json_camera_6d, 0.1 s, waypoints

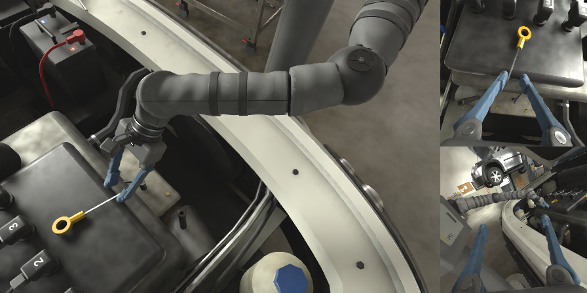R -134 -600 719, 31 89 -34, -95 33 -1, 124. L -225 92 653, -47 75 47, -71 -64 30, 30. Camera 1481, 7 -49 -87
{"right": {"position": [-0.134, -0.600, 0.719], "rotation": [-0.101, -0.320, -0.942, -0.945, 0.326, -0.010], "gripper": 0.124}, "left": {"position": [-0.225, 0.092, 0.653], "rotation": [-0.521, 0.191, -0.832, -0.710, -0.638, 0.298], "gripper": 0.030}}

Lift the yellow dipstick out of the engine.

{"right": {"position": [-0.134, -0.599, 0.719], "rotation": [-0.101, -0.320, -0.942, -0.945, 0.326, -0.009], "gripper": 0.124}, "left": {"position": [-0.225, 0.092, 0.656], "rotation": [-0.519, 0.186, -0.834, -0.707, -0.642, 0.297], "gripper": 0.000}}
